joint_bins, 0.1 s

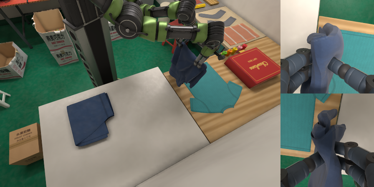R joints -38 44 49 29 -65 131, 592 236 314, 0 0 -100, -15 -99 0, 4, tips 0 -9 141, 12 11 144, -12 13 145. L joints 3 -6 122 -37 -96 -123, 428 306 315, 0 0 -100, 34 94 0, 3, tips 0 7 141, 12 -12 145, -12 -13 145. Torso joints 841. Base. Camera 666 -397 865, -30 40 -87, 74 67 5

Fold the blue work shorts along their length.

128 124 133 128 128 128 0 128 128 128 128 128 128 128 128 128 125 126 127 127 129 131 0 128 128 128 128 128 128 128 128 128 128 128 128 128
